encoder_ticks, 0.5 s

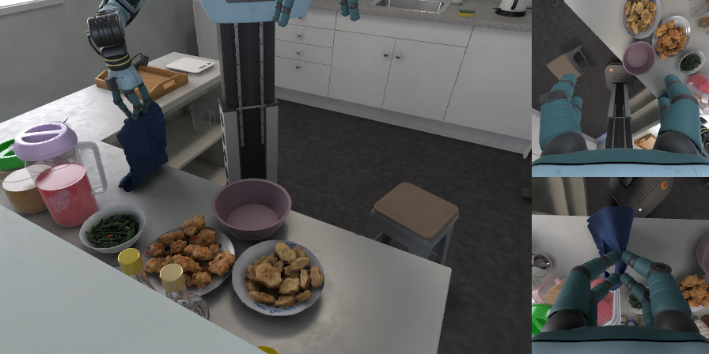R joints -59 28 42 144 54 -101 -45, 165 -376 241, -10 9 -99, 68 73 -1, 0, tips 18 -8 131, 19 7 132, -19 7 132, -19 -9 132. L joints 114 7 -95 67 -67 98 -30, 495 -5 535, 0 0 -100, 0 -100 0, 112, tips 19 66 131, 19 -66 131, -19 -66 131, -19 66 131. Torso joints 903. Camera 1120 -270 678, -77 21 -60, 27 96 -1
1378,2361,2523,3686,2660,902,1537,0,18,-8,131,19,7,132,-19,7,132,-19,-9,132,3349,2132,970,2810,1284,3164,1710,112,19,66,131,19,-66,131,-19,-66,131,-19,66,131,903

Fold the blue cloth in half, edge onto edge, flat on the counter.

1492,2414,2249,3621,2462,1006,1661,0,18,21,113,19,-32,101,-19,-34,100,-19,31,102,3349,2132,970,2810,1285,3164,1710,112,19,66,131,19,-66,131,-19,-66,131,-19,66,131,903
